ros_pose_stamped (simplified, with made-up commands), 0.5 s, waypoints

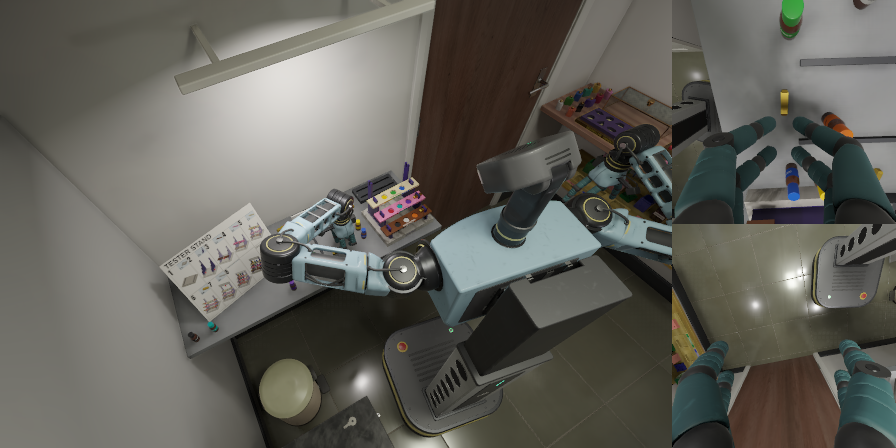R 193 -452 215, 0 0 -100, 2 100 0, 112, tips 19 -66 131, 19 66 131, -19 66 131, -19 -66 131. L 399 281 52, 0 0 -100, 99 15 0, 16, tips 19 17 131, 19 -16 131, -19 -16 131, -19 16 131. Base. Camera -241 421 1061, 58 -11 -81, -29 -95 -8
right_pose: {position: {x: 0.1931, y: -0.4519, z: 0.2149}, orientation: {x: 0.008, y: 1.000, z: 0.002, w: 0.001}}
right_gripper: {position: 0.1117}
right_thumb: {thumb_x: 0.0186, thumb_y: -0.0659, thumb_z: 0.1311}
right_index: {index_x: 0.0186, index_y: 0.0658, index_z: 0.1312}
right_middle: {middle_x: -0.0186, middle_y: 0.0657, middle_z: 0.1312}
right_ring: {ring_x: -0.0186, ring_y: -0.0658, ring_z: 0.1312}
left_pose: {position: {x: 0.3990, y: 0.2808, z: 0.0524}, orientation: {x: 0.652, y: 0.758, z: 0.001, w: 0.002}}
left_gripper: {position: 0.0163}
left_thumb: {thumb_x: 0.0187, thumb_y: 0.0165, thumb_z: 0.1310}
left_index: {index_x: 0.0186, index_y: -0.0160, index_z: 0.1307}
left_middle: {middle_x: -0.0186, middle_y: -0.0157, middle_z: 0.1306}
left_ring: {ring_x: -0.0186, ring_y: 0.0161, ring_z: 0.1308}
base: {forward: 0.0000, left: 0.0000, turn_left: 0.000}

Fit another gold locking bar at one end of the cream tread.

right_thumb: {thumb_x: 0.0186, thumb_y: -0.0658, thumb_z: 0.1312}
right_index: {index_x: 0.0186, index_y: 0.0657, index_z: 0.1312}
right_ring: {ring_x: -0.0186, ring_y: -0.0657, ring_z: 0.1312}
left_pose: {position: {x: 0.3983, y: 0.2810, z: 0.0146}, orientation: {x: 0.658, y: 0.753, z: -0.002, w: -0.002}}
left_gripper: {position: 0.0162}
left_thumb: {thumb_x: 0.0186, thumb_y: 0.0166, thumb_z: 0.1310}
left_index: {index_x: 0.0186, index_y: -0.0156, index_z: 0.1306}
left_middle: {middle_x: -0.0186, middle_y: -0.0158, middle_z: 0.1306}
left_ring: {ring_x: -0.0186, ring_y: 0.0162, ring_z: 0.1307}
